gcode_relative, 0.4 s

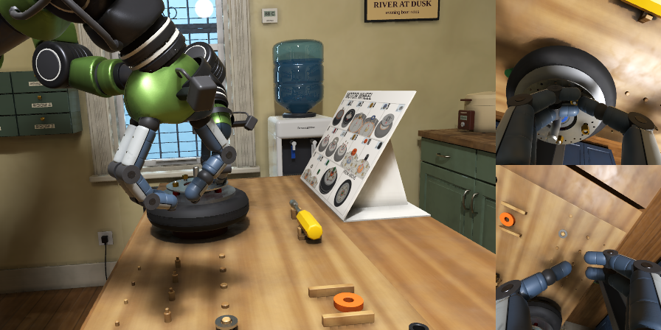R 445 -382 169, 0 0 -100, -85 -52 0, 16, tips 0 -17 130, 12 16 131, -12 16 131. L 486 -28 105, 0 1 -100, 24 -97 -1, 0, tips 0 8 127, 12 -6 129, -12 -6 129. Base. Camera 486 -800 284, 7 98 -18, 100 -8 -4

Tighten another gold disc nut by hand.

T1 G91 G1 X0.2 Y-0.5 Z-0.3 A0.0 B0.0 C0.0 S16.5
T2 G91 G1 X-2.3 Y1.2 Z-0.2 A0.1 B0.2 C-45.9 S0.0
T2 M100 (thumb) 0.0 -1.0 -0.1
T2 M100 (index) 0.0 1.0 -0.4
T2 M100 (middle) 0.0 1.2 -0.1
